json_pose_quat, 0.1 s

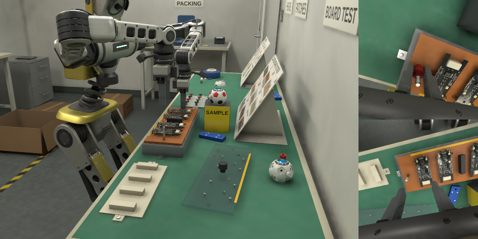R 380 -179 981, 0 0 -100, -20 98 0, 51. L 325 130 865, 0 0 -100, 32 -95 0, 20. Base. Camera 834 -1162 1291, -36 87 -33, 93 38 0
{"right": {"position": [0.380, -0.179, 0.981], "rotation": [0.001, 0.100, -0.995, 0.000], "gripper": 0.051}, "left": {"position": [0.325, 0.130, 0.865], "rotation": [0.001, 0.987, 0.161, 0.000], "gripper": 0.020}, "base": [0.000, 0.000, 0.000]}

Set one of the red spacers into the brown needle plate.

{"right": {"rotation": [0.001, 0.100, -0.995, -0.001]}, "left": {"position": [0.325, 0.130, 0.864], "rotation": [0.002, 0.987, 0.160, 0.000], "gripper": 0.030}}
